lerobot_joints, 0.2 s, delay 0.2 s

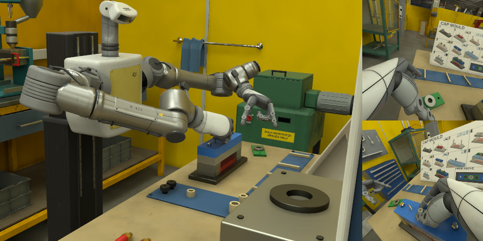R joints 71 87 -81 116 -47 17 -160, 551 -157 114, -14 77 -62, 99 17 -2, 4, tips 16 36 134, 17 63 136, 7 49 67, -11 46 60. L joints 48 64 -30 120 -121 61 -90, 597 130 95, 17 -68 -71, -97 -23 0, 69, tips 9 8 133, 16 -106 136, 7 -47 80, -11 -43 72. Torso joints 567. Base. Camera 963 -1408 484, -39 89 -24, 91 41 3
{"right_j1.pos": 71.4, "right_j2.pos": 86.8, "right_j3.pos": -81.3, "right_j4.pos": 115.6, "right_j5.pos": -47.0, "right_j6.pos": 17.4, "right_j7.pos": -160.0, "right_grip.pos": 3, "right_thumb_x.pos": 16.1, "right_thumb_y.pos": 36.0, "right_thumb_z.pos": 134.2, "right_index_x.pos": 17.0, "right_index_y.pos": 62.9, "right_index_z.pos": 135.6, "right_middle_x.pos": 7.2, "right_middle_y.pos": 48.6, "right_middle_z.pos": 67.5, "right_ring_x.pos": -10.7, "right_ring_y.pos": 46.4, "right_ring_z.pos": 59.9, "left_j1.pos": 47.8, "left_j2.pos": 64.2, "left_j3.pos": -30.4, "left_j4.pos": 119.7, "left_j5.pos": -120.8, "left_j6.pos": 61.1, "left_j7.pos": -90.3, "left_grip.pos": 66, "left_thumb_x.pos": 9.0, "left_thumb_y.pos": 8.2, "left_thumb_z.pos": 133.2, "left_index_x.pos": 16.3, "left_index_y.pos": -106.4, "left_index_z.pos": 136.0, "left_middle_x.pos": 6.5, "left_middle_y.pos": -47.1, "left_middle_z.pos": 80.4, "left_ring_x.pos": -11.0, "left_ring_y.pos": -43.0, "left_ring_z.pos": 72.2, "t1.pos": 567.0, "forward.pos": 0.0, "left.pos": 0.0, "turn_left.pos": 0.0}

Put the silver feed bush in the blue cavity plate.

{"right_j1.pos": 71.1, "right_j2.pos": 86.8, "right_j3.pos": -80.1, "right_j4.pos": 115.4, "right_j5.pos": -48.2, "right_j6.pos": 18.3, "right_j7.pos": -158.4, "right_grip.pos": 6, "right_thumb_x.pos": 15.8, "right_thumb_y.pos": 33.2, "right_thumb_z.pos": 134.4, "right_index_x.pos": 17.0, "right_index_y.pos": 63.9, "right_index_z.pos": 135.6, "right_middle_x.pos": 7.1, "right_middle_y.pos": 48.6, "right_middle_z.pos": 67.4, "right_ring_x.pos": -10.7, "right_ring_y.pos": 45.6, "right_ring_z.pos": 60.6, "left_j1.pos": 48.4, "left_j2.pos": 59.4, "left_j3.pos": -34.6, "left_j4.pos": 121.8, "left_j5.pos": -132.0, "left_j6.pos": 68.7, "left_j7.pos": -82.4, "left_grip.pos": 47, "left_thumb_x.pos": 12.2, "left_thumb_y.pos": -9.4, "left_thumb_z.pos": 134.0, "left_index_x.pos": 16.4, "left_index_y.pos": -98.8, "left_index_z.pos": 134.9, "left_middle_x.pos": 6.4, "left_middle_y.pos": -46.6, "left_middle_z.pos": 80.3, "left_ring_x.pos": -11.2, "left_ring_y.pos": -43.3, "left_ring_z.pos": 71.6, "t1.pos": 565.6, "forward.pos": 0.0, "left.pos": 0.1, "turn_left.pos": 0.0}
